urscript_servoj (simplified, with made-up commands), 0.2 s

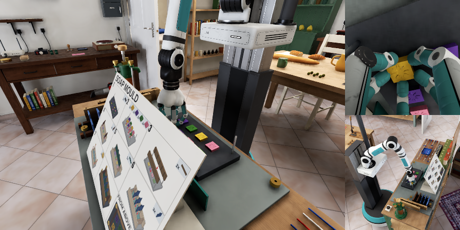R joints -20 51 113 7 13 -94, 493 163 48, 4 4 -100, -29 96 3, 33, tips 0 -23 147, 23 -7 146, 15 20 146, -15 21 147, -25 -8 147. Torso joints 781. Base. Camera 782 674 441, -43 -74 -52, -86 50 0
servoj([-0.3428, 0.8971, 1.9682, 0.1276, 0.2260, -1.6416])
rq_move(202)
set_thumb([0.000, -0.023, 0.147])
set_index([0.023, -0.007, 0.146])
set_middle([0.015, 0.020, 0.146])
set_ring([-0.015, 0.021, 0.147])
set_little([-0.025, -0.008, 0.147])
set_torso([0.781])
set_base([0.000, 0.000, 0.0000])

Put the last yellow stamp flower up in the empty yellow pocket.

servoj([-0.3427, 0.8972, 1.9686, 0.1291, 0.2253, -1.6429])
rq_move(200)
set_thumb([0.000, -0.024, 0.147])
set_index([0.024, -0.007, 0.146])
set_middle([0.015, 0.021, 0.146])
set_ring([-0.014, 0.021, 0.147])
set_little([-0.025, -0.008, 0.146])
set_base([0.000, 0.000, -0.0003])
